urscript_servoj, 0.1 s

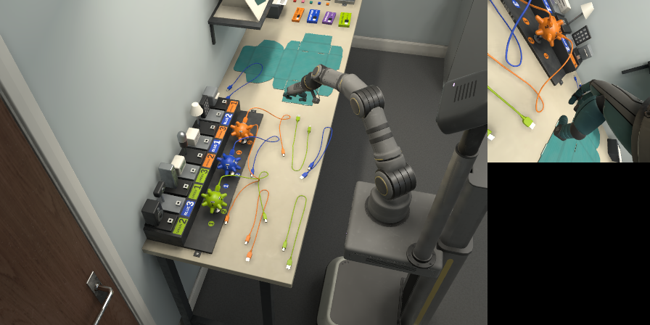R joints 49 41 -4 76 43 34 -87, 470 -424 125, 1 -28 -96, 100 0 1, 16, tips 14 19 90, 14 59 92, 5 36 63. Torso joints 576. Base. Camera 180 1013 1491, 23 -60 -77, -96 -28 -7
servoj([0.8590, 0.7196, -0.0661, 1.3329, 0.7517, 0.5864, -1.5262])
rq_move(205)
set_thumb([0.014, 0.019, 0.090])
set_index([0.014, 0.059, 0.092])
set_middle([0.005, 0.036, 0.063])
set_torso([0.576])
set_base([0.000, 0.000, 0.0000])

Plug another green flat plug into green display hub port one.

servoj([0.9469, 0.8709, 0.0149, 1.3038, 0.8378, 0.5067, -1.7522])
set_base([0.000, 0.000, -0.0001])
